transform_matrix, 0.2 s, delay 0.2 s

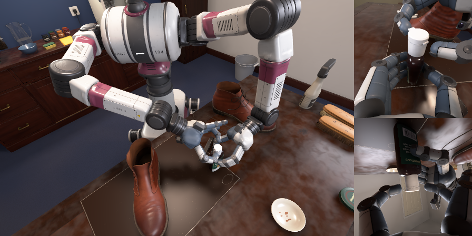R 556 314 127, 13 82 -56, -98 20 7, 44, tips 0 -32 129, 23 101 131, 0 30 130, -23 101 131. L 553 315 65, 56 -71 -42, -79 -62 0, 23, tips 0 23 144, 23 -17 146, 0 -18 146, -23 -17 146. Camera 905 250 631, -69 -13 -71, -9 99 -9
right matrix: -0.169 -0.976 0.134 0.556 -0.535 0.205 0.820 0.314 -0.828 0.067 -0.557 0.127; gripper: 0.044; thumb: 0.000 -0.032 0.129; index: 0.023 0.101 0.131; middle: 0.000 0.030 0.130; ring: -0.023 0.101 0.131
left matrix: 0.258 -0.786 0.562 0.553 -0.328 -0.618 -0.715 0.315 0.909 0.000 -0.417 0.065; gripper: 0.023; thumb: 0.000 0.023 0.144; index: 0.023 -0.017 0.146; middle: 0.000 -0.018 0.146; ring: -0.023 -0.017 0.146

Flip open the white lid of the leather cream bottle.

right matrix: -0.169 -0.976 0.135 0.556 -0.535 0.206 0.819 0.315 -0.827 0.067 -0.558 0.124; gripper: 0.025; thumb: 0.000 -0.020 0.129; index: 0.023 0.103 0.129; middle: 0.000 0.020 0.130; ring: -0.023 0.103 0.129
left matrix: 0.261 -0.786 0.561 0.554 -0.328 -0.619 -0.714 0.315 0.908 0.002 -0.419 0.063; gripper: 0.008; thumb: 0.000 -0.013 0.125; index: 0.023 0.003 0.138; middle: 0.000 0.003 0.138; ring: -0.023 0.002 0.138
